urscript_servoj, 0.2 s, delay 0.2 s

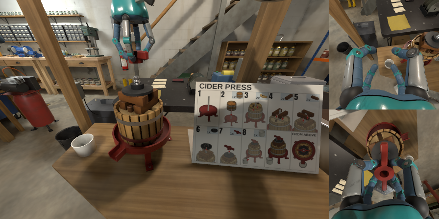R joints 89 24 -58 70 84 -103 -7, 514 -48 1075, 1 0 -100, 35 94 0, 32, tips 0 -23 123, 23 0 123, 0 22 122, -22 0 122. L joints 48 76 -37 123 63 -52 169, 520 253 1095, 70 -39 -60, 2 -83 56, 49, tips 0 31 123, 32 0 123, 0 -31 123, -32 0 123. Torso joints 480. Base. Head -17 30. Camera 164 -26 1099, 83 -25 -50, -29 -96 0
servoj([1.5487, 0.4143, -1.0130, 1.2237, 1.4734, -1.8045, -0.1222]) # right
rq_move(190) # right
set_thumb([0.000, -0.023, 0.123]) # right
set_index([0.023, 0.000, 0.123]) # right
set_middle([0.000, 0.022, 0.122]) # right
set_ring([-0.022, 0.000, 0.122]) # right
servoj([0.8377, 1.3185, -0.6536, 2.1534, 1.0916, -0.9094, 2.9471]) # left
rq_move(156) # left
set_thumb([0.000, 0.031, 0.123]) # left
set_index([0.032, 0.000, 0.123]) # left
set_middle([0.000, -0.031, 0.123]) # left
set_ring([-0.032, 0.000, 0.123]) # left
set_torso([0.480])
set_base([0.000, 0.000, 0.0000])
set_head([-0.2976, 0.5239])

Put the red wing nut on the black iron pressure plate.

servoj([1.5482, 0.4176, -1.0113, 1.2271, 1.4742, -1.8056, -0.1220]) # right
rq_move(220) # right
set_thumb([0.000, 0.001, 0.109]) # right
set_index([-0.010, 0.004, 0.102]) # right
set_middle([-0.001, -0.011, 0.101]) # right
set_ring([0.010, 0.004, 0.102]) # right
servoj([0.8392, 1.3155, -0.6547, 2.1532, 1.0885, -0.9121, 2.9492]) # left
rq_move(157) # left
set_middle([0.000, -0.032, 0.123]) # left
set_base([0.000, -0.001, 0.0138])
set_head([-0.2964, 0.5239])
